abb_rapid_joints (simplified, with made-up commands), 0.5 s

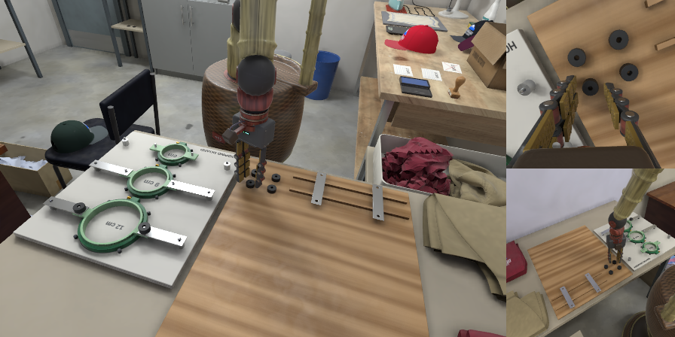R joints -39 7 40 110 0 23 -141, 359 269 43, 0 0 -100, -1 100 0, 38. Torso joints 214. Base. Camera 832 615 559, -62 -45 -64, -61 79 4
MoveAbsJ [-39.2,7.1,40.4,109.5,0.2,22.5,-141.4], v10, fine, tool0;
g_MoveTo 38.3;
Set_torso [213.6];
Set_base [0.0,0.0,0.0];

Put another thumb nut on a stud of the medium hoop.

MoveAbsJ [-39.3,8.1,41.2,109.1,0.2,21.0,-141.3], v30, fine, tool0;
Set_base [0.1,0.0,0.0];
